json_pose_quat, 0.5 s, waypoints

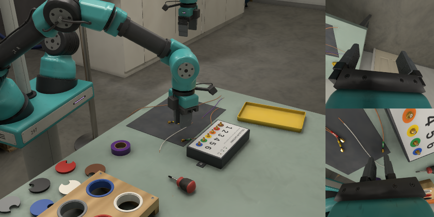R 734 -87 71, -1 -2 -100, 84 -54 0, 22. L 534 441 201, 0 0 -100, 0 100 0, 94. Camera 1147 -1066 684, -39 79 -47, 90 43 -2
{"right": {"position": [0.734, -0.087, 0.071], "rotation": [0.005, 0.878, 0.478, -0.011], "gripper": 0.022}, "left": {"position": [0.534, 0.441, 0.201], "rotation": [0.000, 0.000, 1.000, 0.000], "gripper": 0.094}}

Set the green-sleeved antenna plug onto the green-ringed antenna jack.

{"right": {"position": [0.748, -0.087, 0.037], "rotation": [0.005, 0.916, 0.401, -0.014]}}
